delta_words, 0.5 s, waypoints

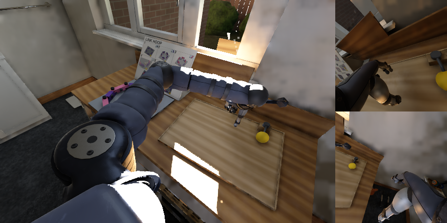R 426 220 90, 0 100 0, 83 0 56, 96, tips 15 -12 123, 21 106 124, 4 106 125, -13 107 122, -28 104 102. L 311 466 459, 0 100 -1, -18 -1 -98, 73, tips 15 -3 124, 23 -90 126, 7 -91 126, -10 -40 66, -21 -39 59. Head 56 43. Camera 1281, 0 69 73, 100 0 0

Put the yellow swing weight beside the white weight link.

R right 0 tipaway 0 L right 116 down 9 near 80 ccw 22 open 1t500500501i500500500m500500500r500500500l500500500 E499500
